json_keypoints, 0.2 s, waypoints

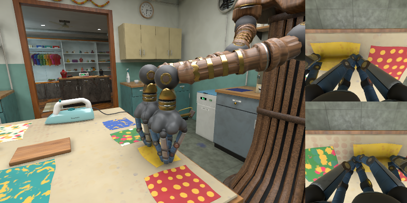R 844 -115 886, 1 0 -100, 71 71 1, 0, tips 0 -9 183, 14 -2 181, -1 10 184, -14 2 182. L 845 18 884, 0 0 -100, -70 71 0, 3, tips 0 10 184, 12 0 184, 0 -13 184, -11 -1 184. Camera 1134 461 1211, -46 -86 -23, -88 47 -2
{"right": {"points": [842.6, -115.7, 1006.3, 836.7, -122.4, 886.2, 850.8, -108.2, 886.4], "thumb": [0.0, -9.0, 183.2], "index": [13.7, -1.6, 181.4], "middle": [-1.4, 10.0, 183.8], "ring": [-14.4, 1.6, 181.9]}, "left": {"points": [844.7, 17.7, 1004.0, 836.4, 26.4, 884.0, 852.7, 9.9, 883.9], "thumb": [0.0, 9.9, 183.7], "index": [11.8, 0.4, 184.5], "middle": [-0.4, -12.9, 184.4], "ring": [-10.9, -1.1, 184.1]}}

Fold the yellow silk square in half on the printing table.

{"right": {"points": [842.8, -115.8, 1005.9, 836.9, -122.8, 885.8, 851.1, -108.6, 885.9], "thumb": [0.0, 3.9, 177.0], "index": [0.7, 0.2, 174.6], "middle": [0.5, -5.7, 176.6], "ring": [-0.1, -0.3, 174.5]}, "left": {"points": [844.6, 17.7, 1002.6, 837.3, 25.3, 882.6, 851.3, 11.1, 882.6], "thumb": [0.0, -5.1, 176.7], "index": [-5.2, 0.4, 176.4], "middle": [-0.4, 2.1, 174.4], "ring": [6.1, -0.1, 176.1]}}
